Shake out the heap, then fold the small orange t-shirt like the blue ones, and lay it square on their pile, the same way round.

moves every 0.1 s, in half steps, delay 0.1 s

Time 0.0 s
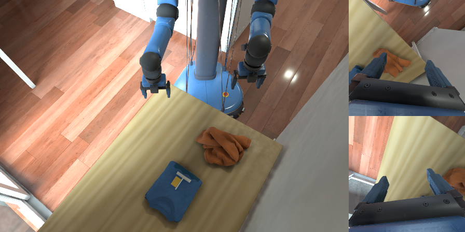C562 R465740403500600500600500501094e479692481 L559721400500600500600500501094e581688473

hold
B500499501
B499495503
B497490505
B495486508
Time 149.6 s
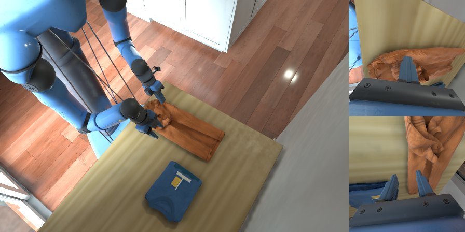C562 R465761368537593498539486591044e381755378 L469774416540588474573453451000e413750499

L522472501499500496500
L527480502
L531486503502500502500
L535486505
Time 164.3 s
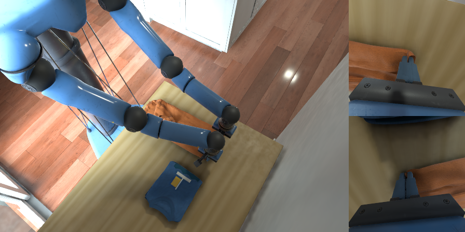C562 R520784344493600505417492555006e448713360 L538783371493600504583508445002e483713421

hold
R498502500
hold
hold
R496492503498500500500 L498492502
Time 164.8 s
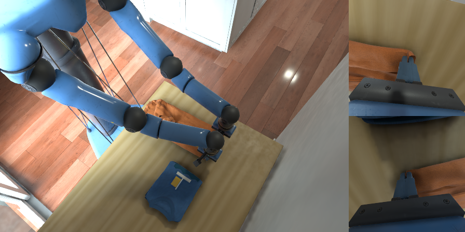C562 R520784344493600505417492555003e447714360 L537783371493600504583508445002e482714422

R493484505498500498500 L495482505500500498500
R489478506497500496500 L493478505
R487474508497500496500 L489476506497500496500
R485474510497500496500 L485476510497500494500
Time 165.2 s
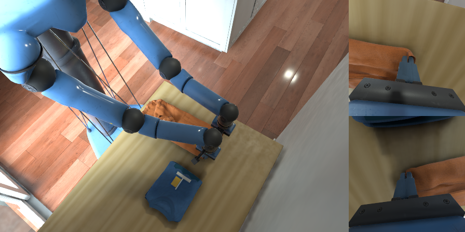C562 R518780345495600503417494555003e444719362 L536780372495600503583506445002e481717423

R482476513495500495500 L482478513497500494500
R478476516495500493500 L478478514495500495500
R476478516495500493500 L476478516495500493500
R478482514495500495500 L478480516497500494500
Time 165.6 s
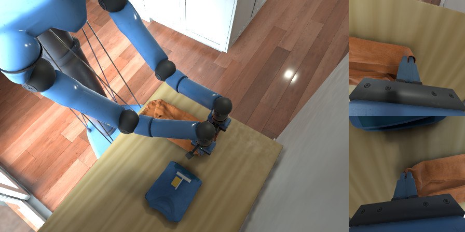C562 R514775348500600500417500555003e438727364 L532775375500600500584500445002e475726428

R483486511497500496500 L481486511497500496500
R493492505 L491494505
R498498502
hold
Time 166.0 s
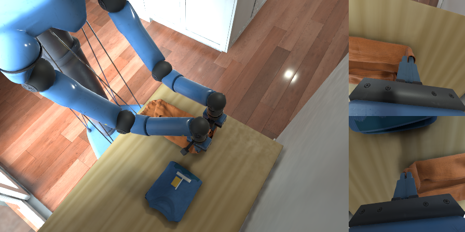C562 R511772350502600498417503555003e433731366 L529772377502600498584497445002e471731431

hold
hold
R500498500 L498496500
R500490500e500490500 L500488500e498490500
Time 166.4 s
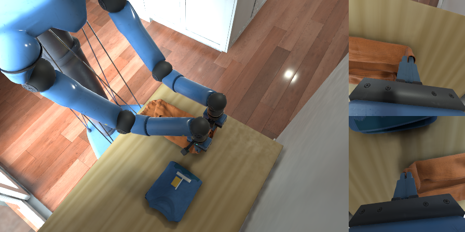C562 R511772350502600498417503555003e433731366 L529772377502600499584497445002e471731431

R500474500e498474500 L500474500e498474500
R500458500e500462500 L500458500e500462500
R498450500e500460500 L498450500e500460500
R498452500e500460500 L498452500e500460500
